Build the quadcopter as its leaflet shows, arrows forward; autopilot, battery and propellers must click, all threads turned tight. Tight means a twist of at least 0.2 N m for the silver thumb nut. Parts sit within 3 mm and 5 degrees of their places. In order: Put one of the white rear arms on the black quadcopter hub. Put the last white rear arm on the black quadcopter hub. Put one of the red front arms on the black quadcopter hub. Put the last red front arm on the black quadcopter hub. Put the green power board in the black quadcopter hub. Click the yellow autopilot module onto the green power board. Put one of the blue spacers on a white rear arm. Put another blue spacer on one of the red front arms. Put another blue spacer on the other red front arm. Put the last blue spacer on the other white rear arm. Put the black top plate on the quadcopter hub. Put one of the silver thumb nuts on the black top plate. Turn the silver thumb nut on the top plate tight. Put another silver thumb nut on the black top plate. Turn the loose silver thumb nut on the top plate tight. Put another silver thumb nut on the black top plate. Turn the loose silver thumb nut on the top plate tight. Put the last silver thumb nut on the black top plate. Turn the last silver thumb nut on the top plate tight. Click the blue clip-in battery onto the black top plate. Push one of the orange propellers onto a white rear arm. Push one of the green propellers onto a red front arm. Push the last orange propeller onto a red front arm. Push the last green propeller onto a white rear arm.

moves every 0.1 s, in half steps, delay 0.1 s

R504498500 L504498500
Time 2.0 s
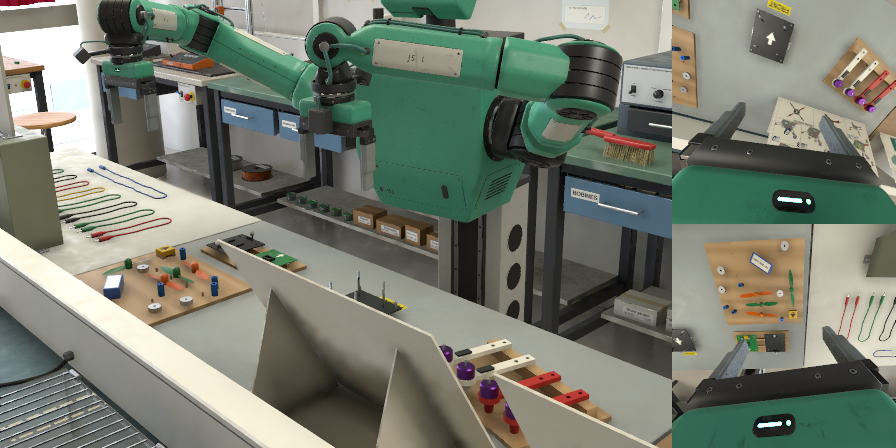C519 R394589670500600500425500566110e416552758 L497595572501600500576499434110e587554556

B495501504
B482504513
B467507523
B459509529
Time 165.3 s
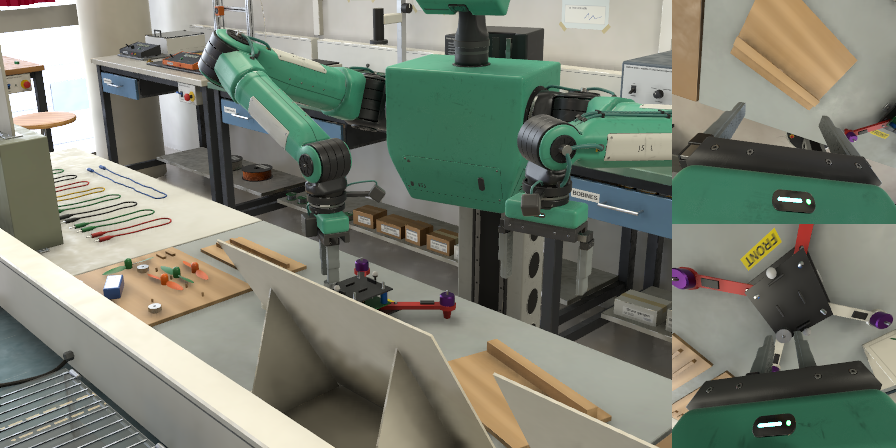C519 R491647604500600500558500419030e443560677 L573629544501600500420501561110e660582574

R498498502500386500500
R498500504498384500500
R500500504498384500500e490524500
R502498502500386500500
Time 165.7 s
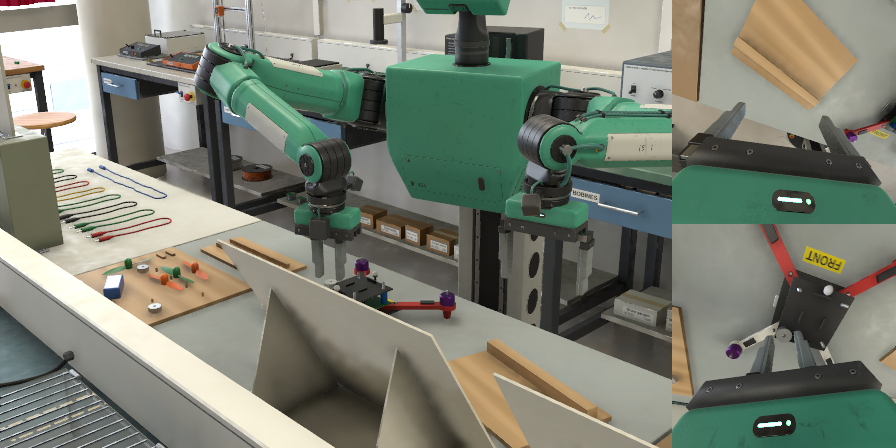C519 R490648604500600500598500481030e440566678 L573629544501600500420501561110e660582574

R500498502500386500500
R500498502500384500500
R498498504500384500500e494520500
R500498504500384500500
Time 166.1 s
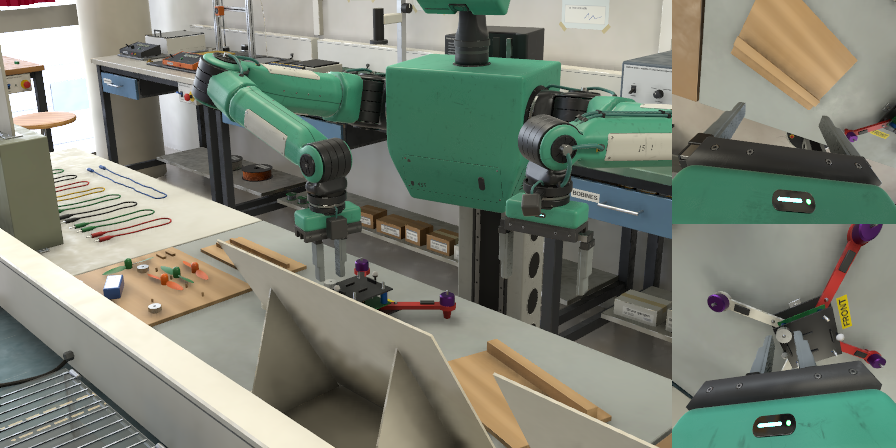C519 R490647604500600500577500563030e438571678 L573629544501600500420501561110e660582574

R500498504500384500500
R500500502500386500500e496518498
R500500502500386500500
R500498502500384500500
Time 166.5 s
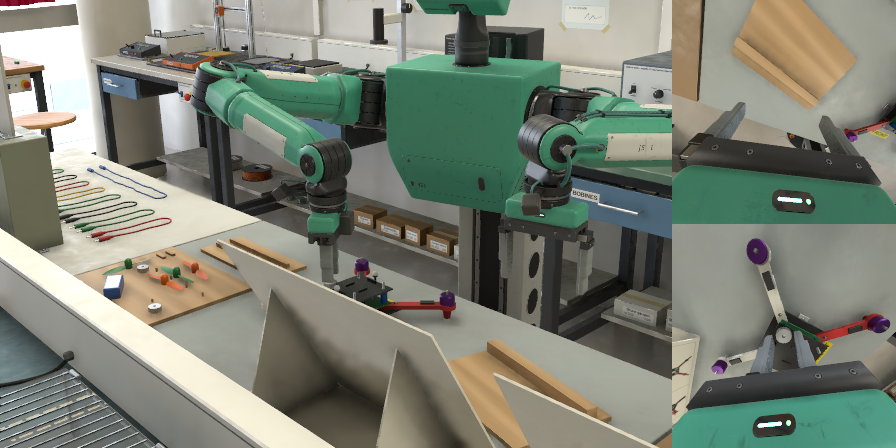C519 R490647604500600500490500600030e437574678 L573629544501600500420501561110e660582574

R500498502500384500500
R500498502500386500500e498510500
R500498504500386500500
R500504504500384500500
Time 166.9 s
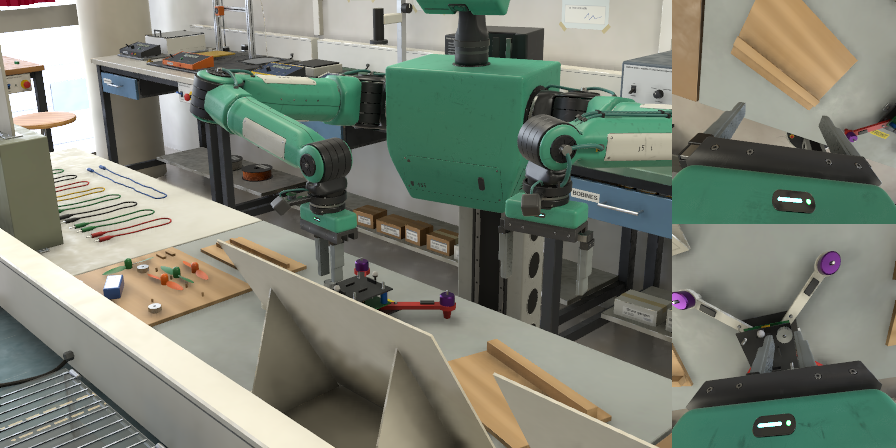C519 R490647604500600500417500556030e436577678 L573629544501600500420501561110e660582574

R498510502500384500500
R498514502500384500500e500518496
R500512504500394500500
R500508504500434500500
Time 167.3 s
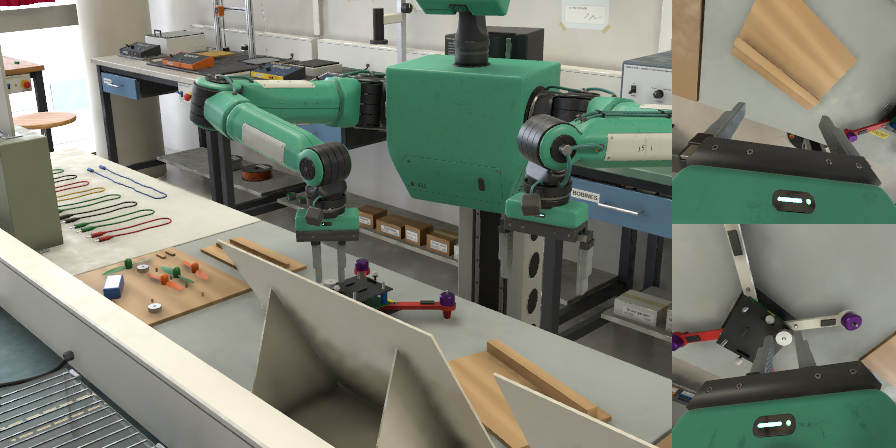C519 R490650604500600500401500484030e435581678 L573629544501600500420501561110e660583574

R500502502500476500500
hold
hold
R500498504500550500489
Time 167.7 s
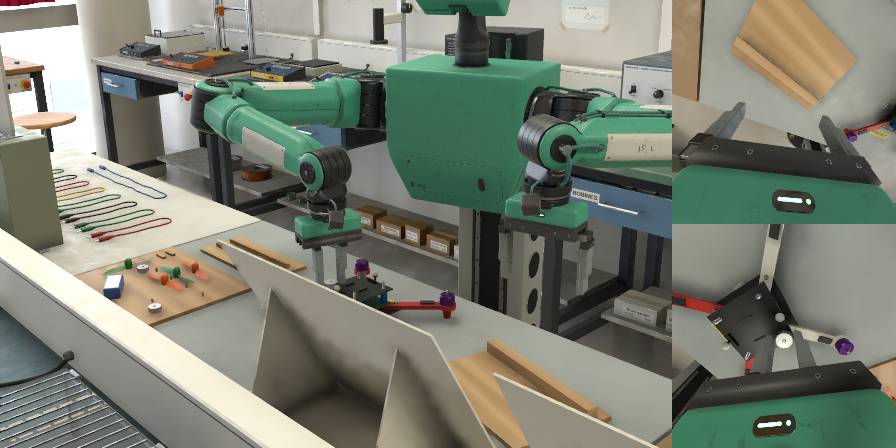C519 R490651604500600500406500465030e435582678 L573629544501600500420501561110e660583574

R500498504500598500500
R500498504500614500500e504486498
R500498504500614500500
R500498502500616500492
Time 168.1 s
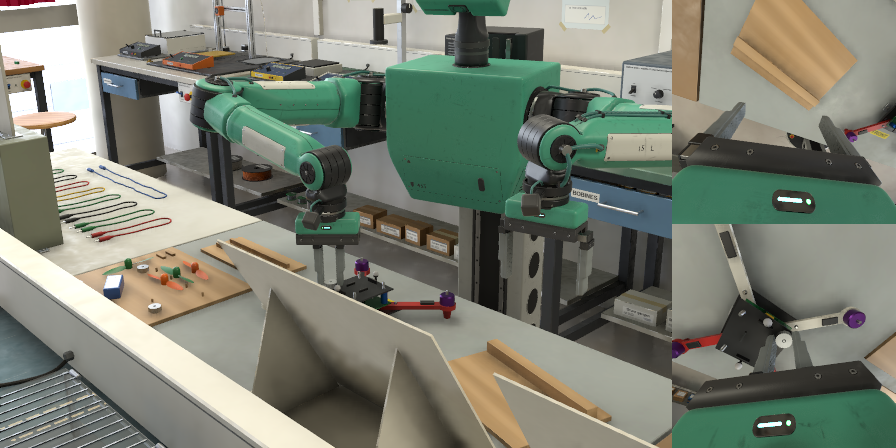C519 R490651604500600500409500542024e436580678 L573629544501600500420501561110e660583574

R500498502500616500500
R500498502500616500500
R500498502500616500500e506486496
R500498502500616500500
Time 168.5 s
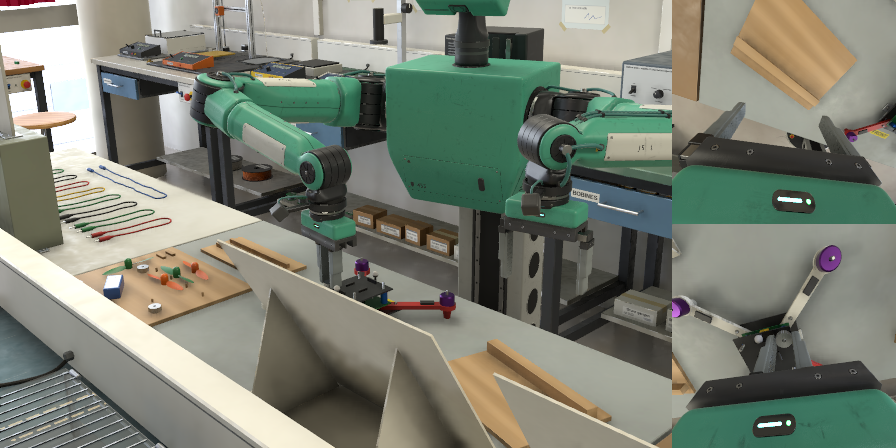C519 R490651604500600500464500593023e436577678 L573629544501600500420501561110e660583574

R500498502500616500500
R498498502500616500500
R498498502500616500500e508486494
R500498504500616500500
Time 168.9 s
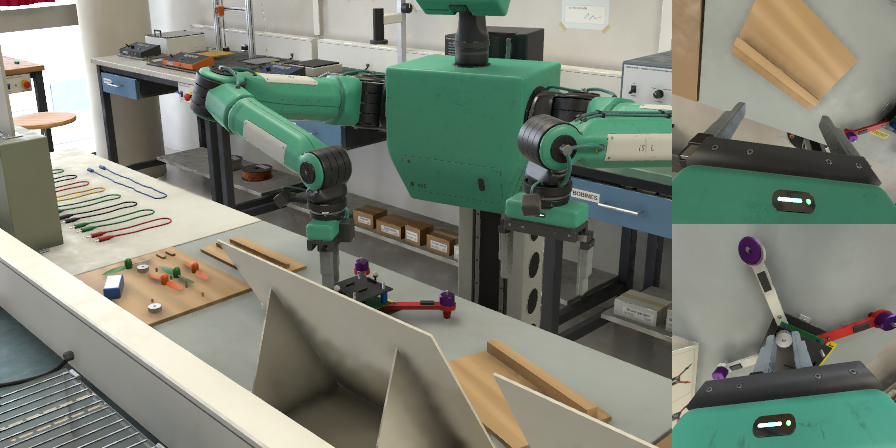C519 R490651604500600500548500588023e437574678 L573629544501600500420501561110e660582574

R500498504500616500500
R500498504500616500500e510482494
R500498504500616500500
R500498504500616500500
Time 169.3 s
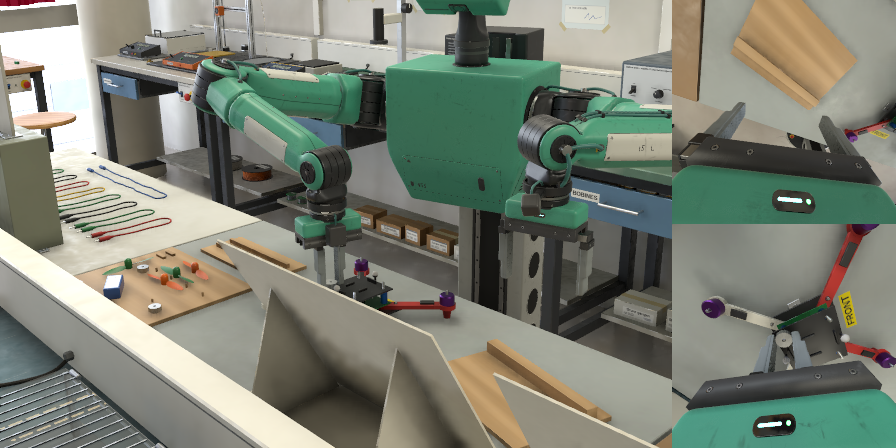C519 R490651604500600499598500518023e439570677 L573629544501600500420501561110e660582574

R500498504500614500500
R500498504500614500500e512480494
R500498504500616500500
R500498504500616498500
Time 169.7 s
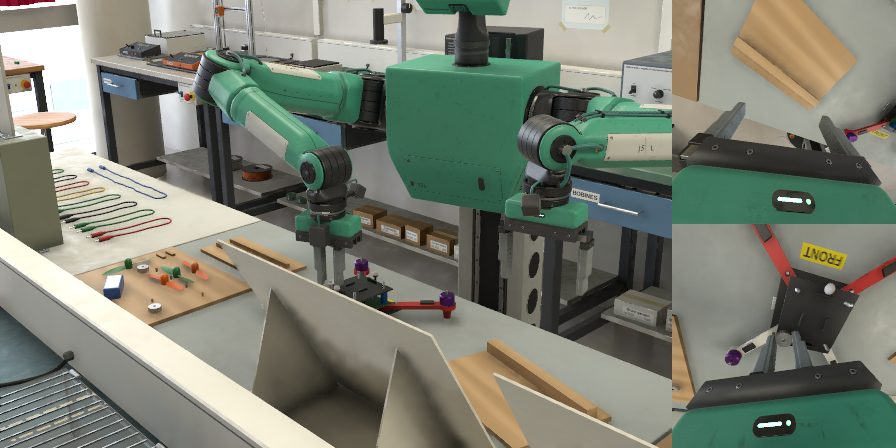C519 R490651604500600499570500429023e440566677 L573629544501600500420501561110e660582574

R500500502502616500500e514478494
R500498502502616500500
R500500502500616500500
R498500502500618500500
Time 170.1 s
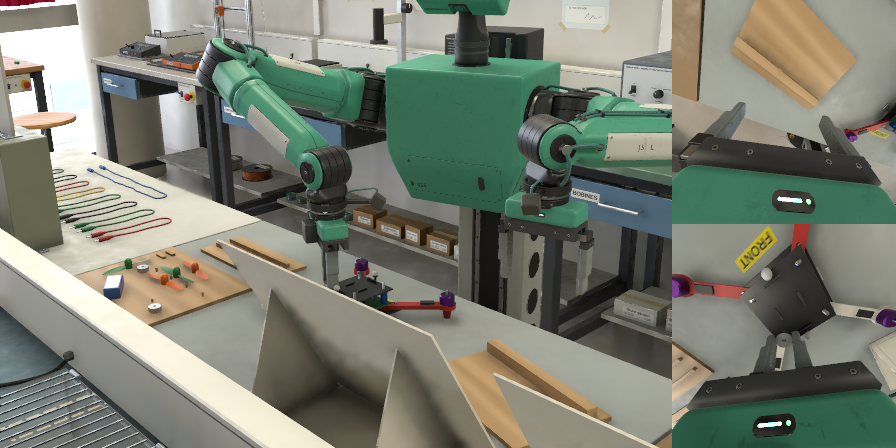C519 R491651604500600499501499400023e443561676 L573629544501600500420501561110e660582574

R498500502500608500504e520472494
R498500502500566500500
R498500502500524500500
hold
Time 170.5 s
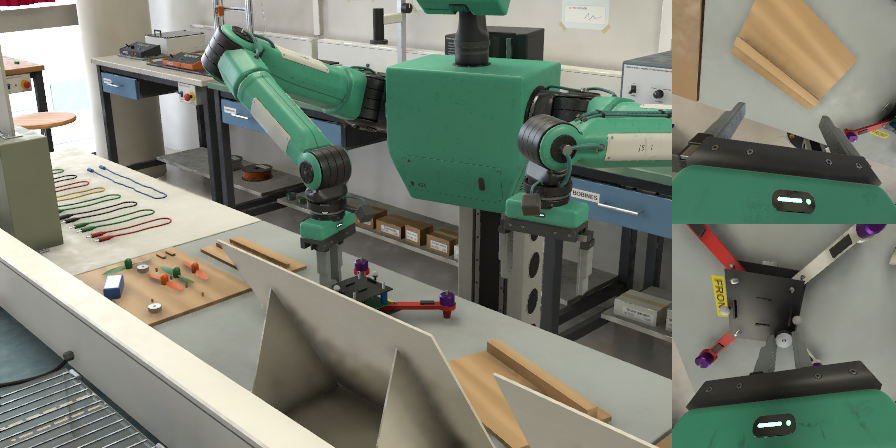C519 R491651604500600499442500419023e446556676 L573629544501600500420501561110e660582574

hold
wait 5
R500500504500498500510
R500500504500498500507
hold
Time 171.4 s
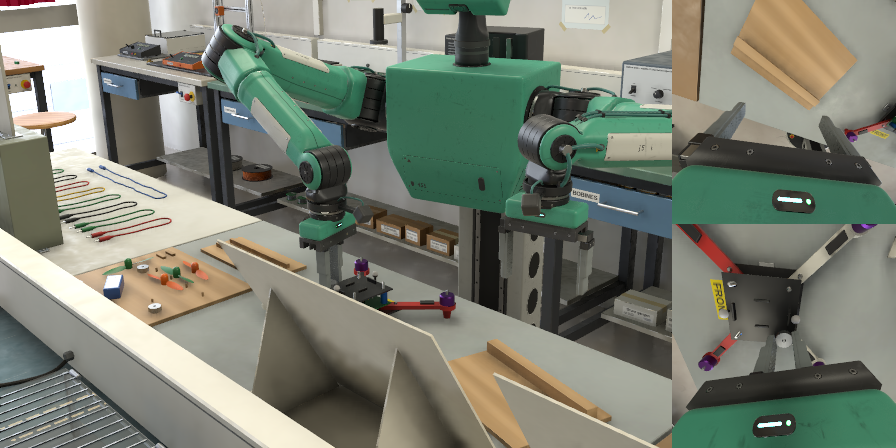C519 R491651604500600499442500419030e446556676 L573629544501600500420501561110e660582574

R498496502
hold
R500498502
hold
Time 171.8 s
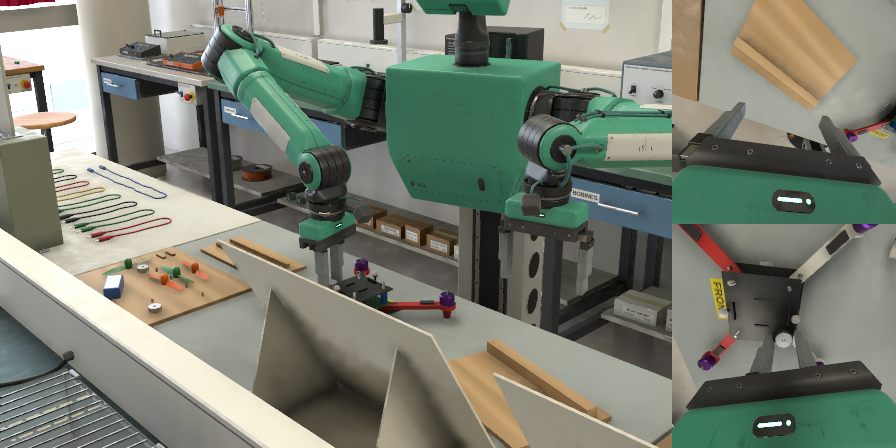C519 R491651604500600500442500418030e446556676 L573629544501600500420501561110e660582574

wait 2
R500494504
R500486504
R500476506500494500500
R502470512500488500500
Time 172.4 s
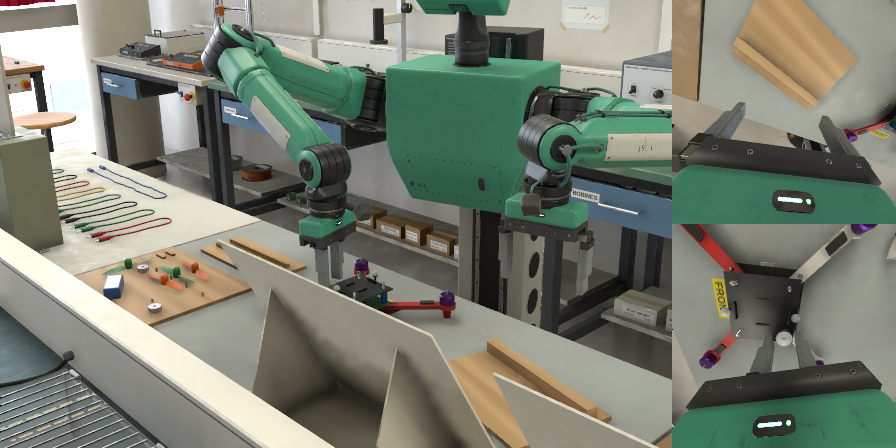C519 R491648604500600500444500417030e446555677 L573629544501600500420501561110e660582574

R506474520500474500500
R510484530500460500512
R514492538500446500500
R518496546500434500500
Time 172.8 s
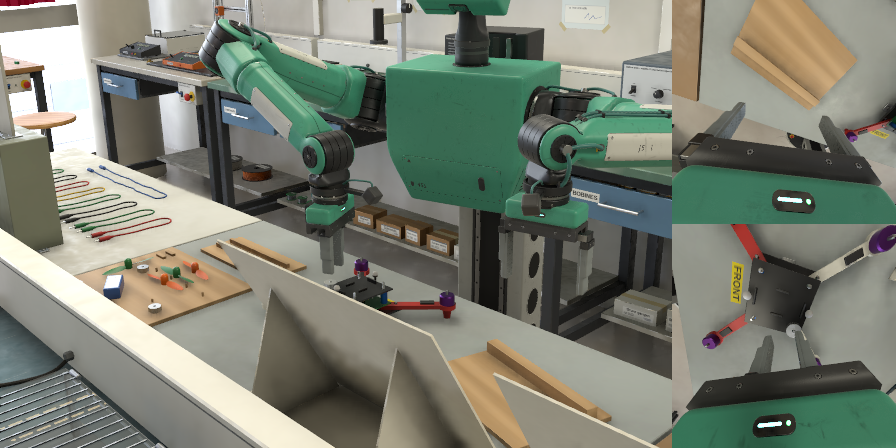C519 R493644610500600500469500405042e443554680 L573629544501600500420501561110e660582574

R518498552500428500500
R520498552500424500500
R520498554500422500500
R520500554500422500500
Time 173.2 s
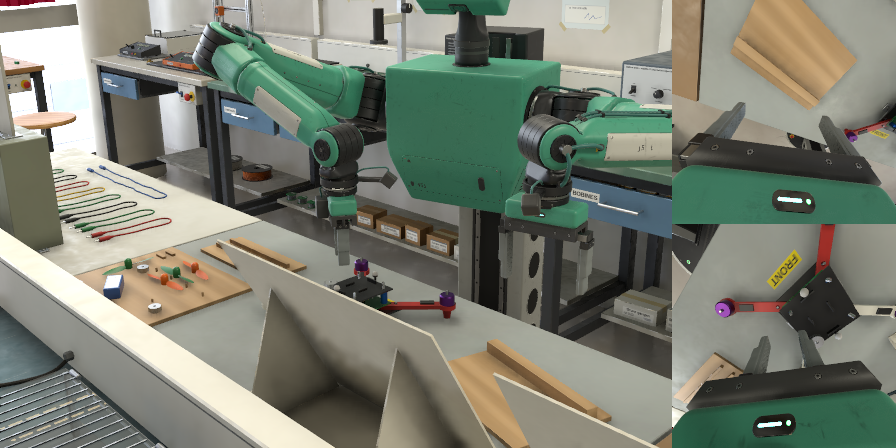C519 R497644620500600499526499403042e439556685 L573629544501600500420501561110e660582574

R518500554500424500500
R520498554500424500500e488506514
R520498554500422500500e488504514
R520500554500422500500e488508512
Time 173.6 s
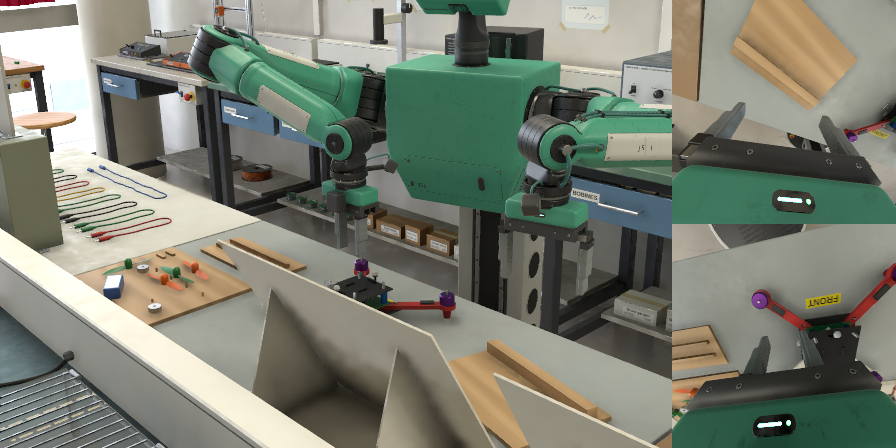C519 R502644632499600499576500435042e436557689 L573629544501600500420501561110e660582574

R518502550500428500500e488512510
R516506546500436500500e490514508
R514518538502448500500e492518500
R510528528502460498500e494522494
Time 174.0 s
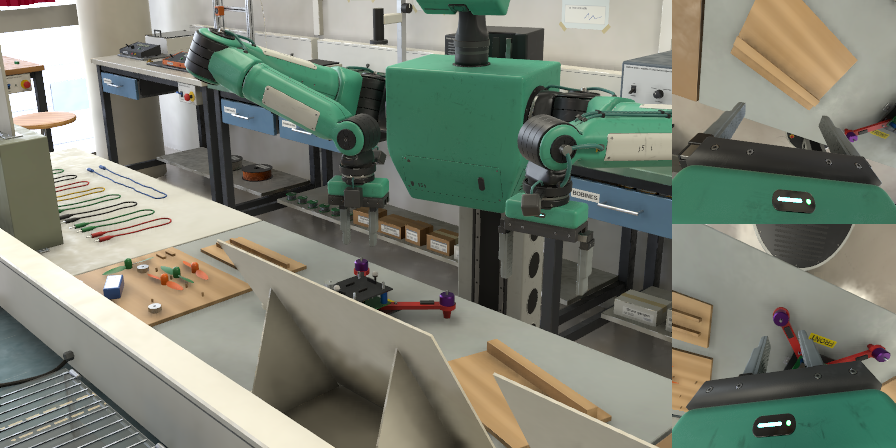C519 R506647641499600499597500478042e434560690 L573629544501600500420501561110e660582574

R506536518500476498500
R502536512500488500500
R500524506
R500512502
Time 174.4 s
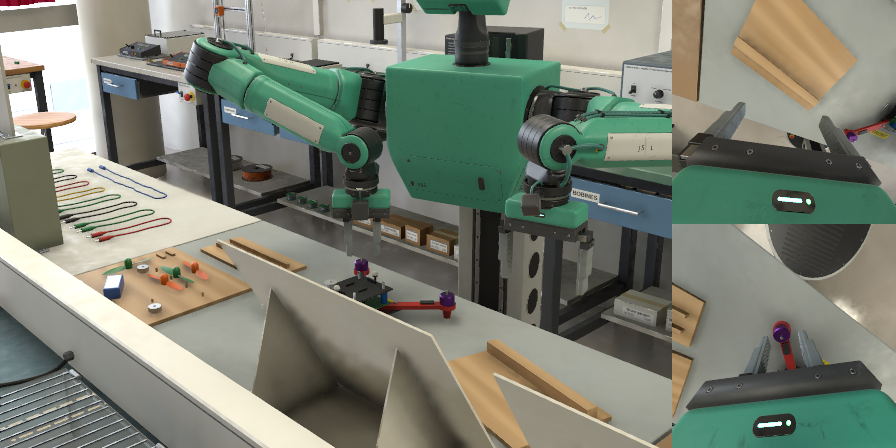C519 R507654643500600500599500490042e433564688 L573629544501600500420501561110e660582574

R500504502
hold
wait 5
R500500502
R500506502
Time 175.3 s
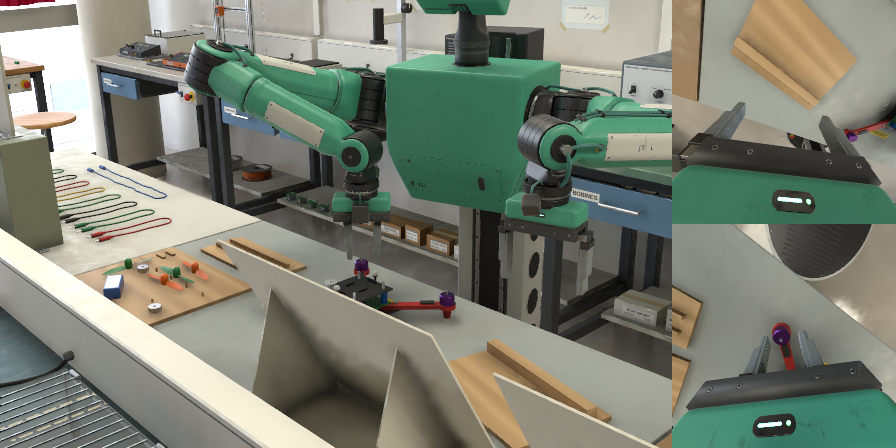C519 R507655643500600500599500490042e434564688 L573629544501600500420501561110e660582574

R500510502
R500514502
R500514502498498500500
R500510502
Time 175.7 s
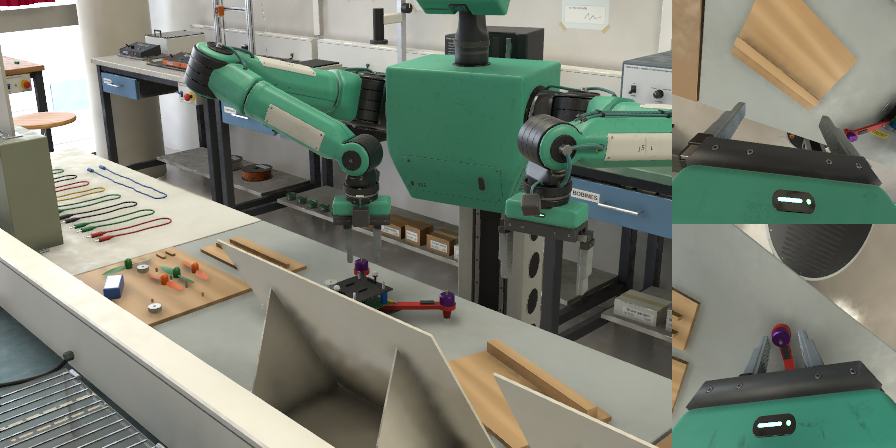C519 R507657643500600500599500490042e433566687 L573629544501600500420501561110e660582574

R500506502500500500500
hold
hold
R498498504500500500482
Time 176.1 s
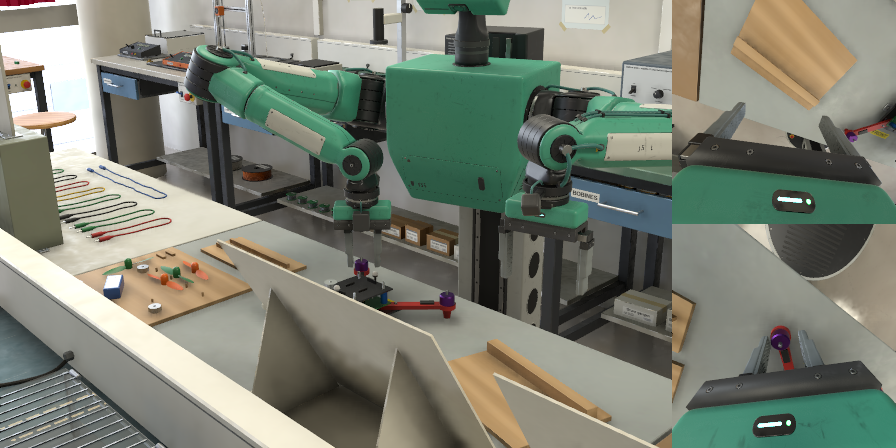C519 R507659643500600499600500490042e434567686 L573629544501600500420501561110e660582574

hold
hold
hold
R500498502500500500509
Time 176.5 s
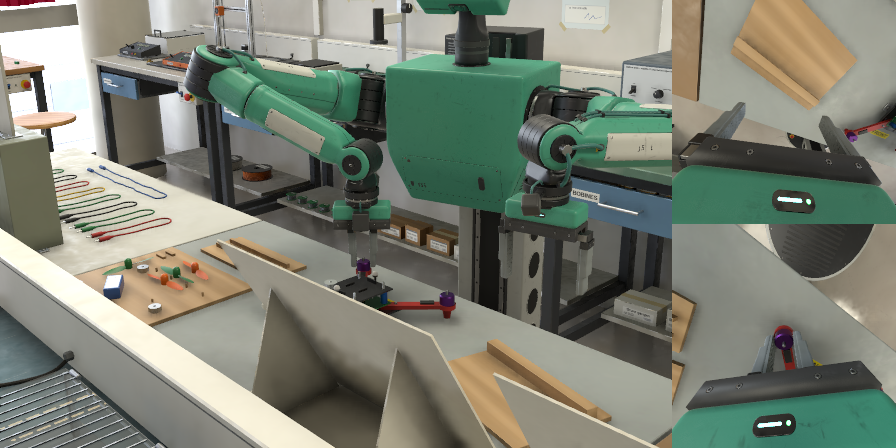C519 R507659643500600500600500490027e433567686 L573629544501600500420501561110e660582574

hold
hold
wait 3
R500496502
R500488502
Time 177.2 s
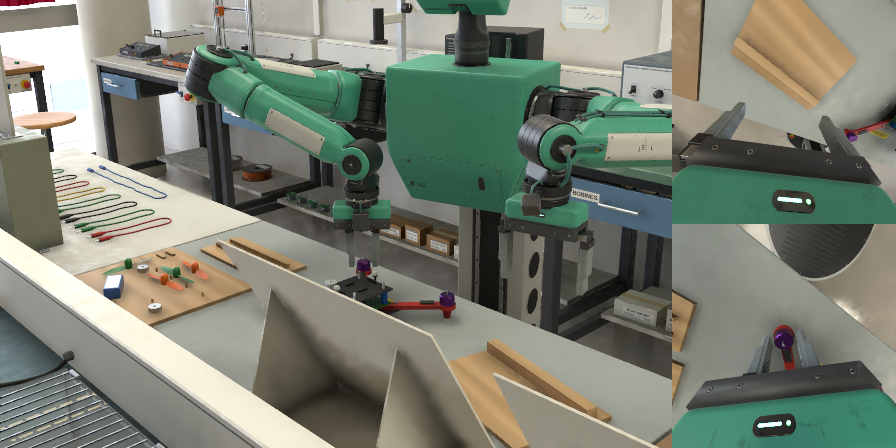C519 R507658643500600500600500490036e434567686 L573629544501600500420501561110e660582574

R502474502498498500500
R504460500498496500500
R510452490500486500500
R520452478500476500506
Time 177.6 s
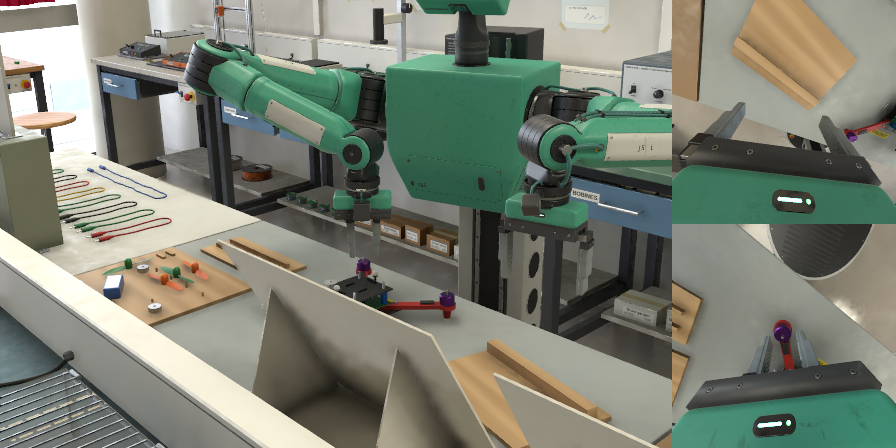C519 R508651642500600499600500495036e434563688 L573629544501600500420501561110e660582574

R534462462500460500500e530484466
R544478450500446500500
R553490440500436500500
R557496432500430500500
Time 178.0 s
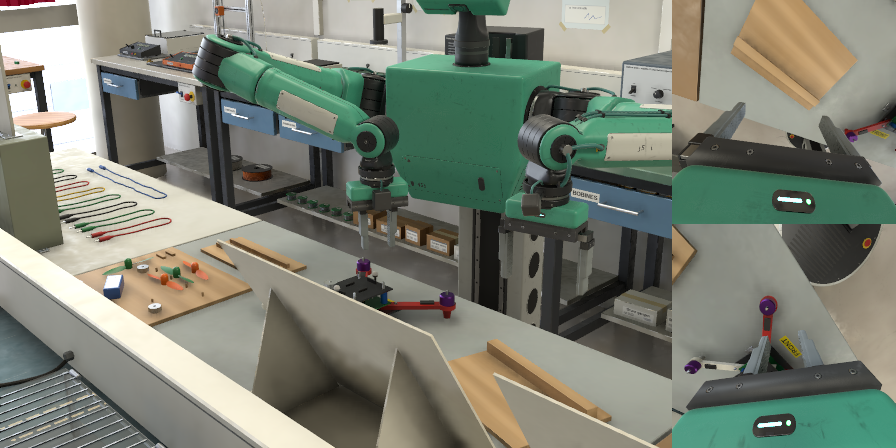C519 R517645631500600500594500533042e442562677 L573629544501600500420501561110e660582574

R561498429500426500500
R561500429498424500500
R561500429498424500500e559524437
R559498429498424498500e561526441
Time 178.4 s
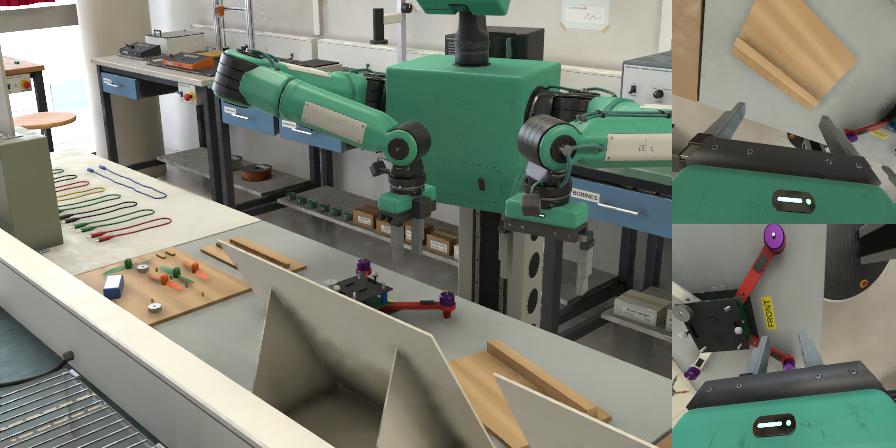C519 R532645612500600500556500583042e454567662 L573629544501600500420501561110e660582574

R555500436498430498500e560528447
R548506444498440500500
R538516456498452500500
R528528470500466500500
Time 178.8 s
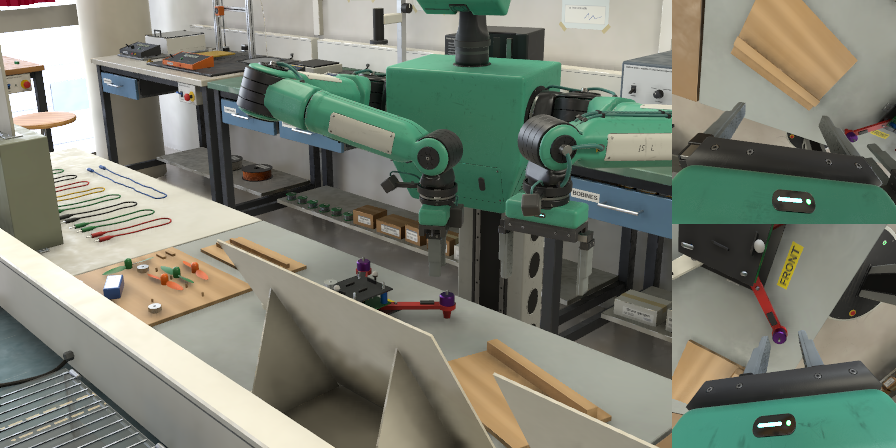C519 R542648600500600500517500599042e466573652 L573629544501600500420501561110e660582574

R514534484498480500500
R506534494498490500500
R502522502
R500512502
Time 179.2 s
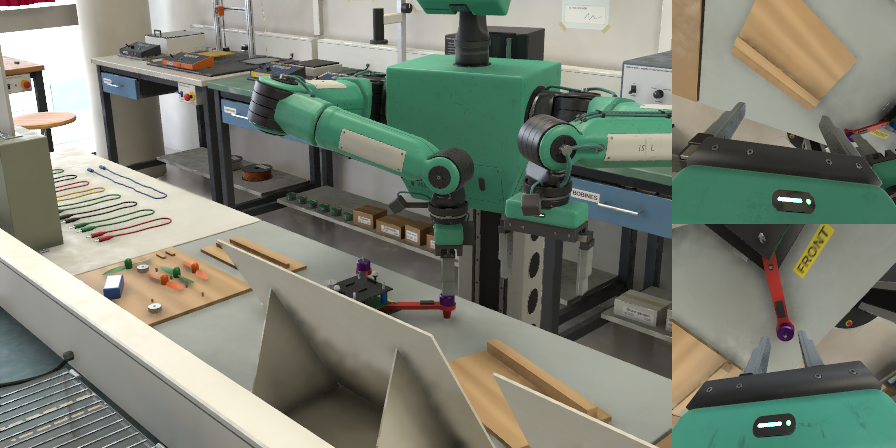C519 R543654599500600500510500600042e469578650 L573629544501600500420501561110e660582574

hold
hold
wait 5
R500500504
R500504504
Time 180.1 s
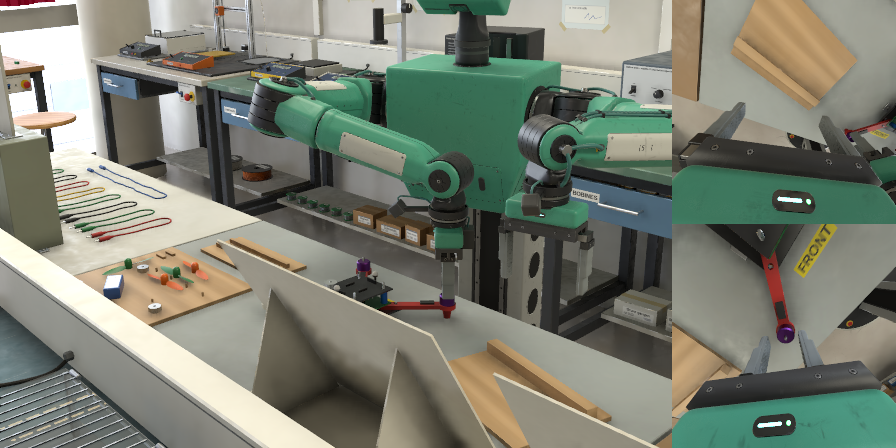C519 R543654598500600500510500600042e469578650 L573629544501600500420501561110e660582574

R498510504
R498514502
R500514502
R500510504
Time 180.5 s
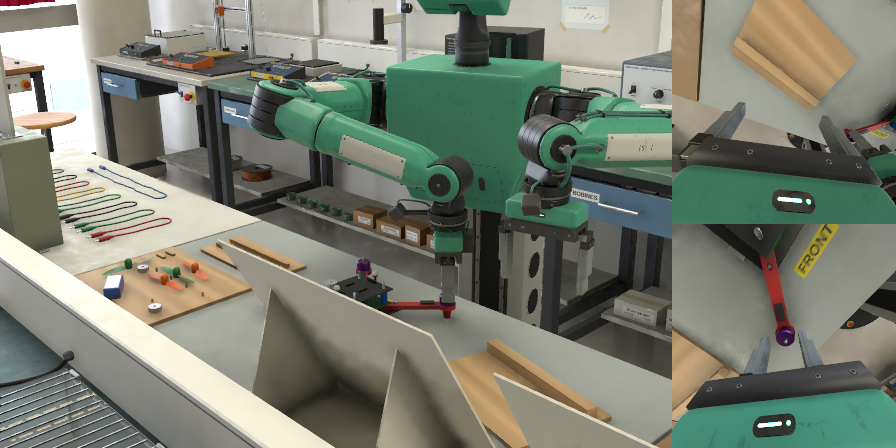C519 R543658598500600500510500600042e469580649 L573629544501600500420501561110e660582574

R500504504
hold
R500498502500500500483
hold
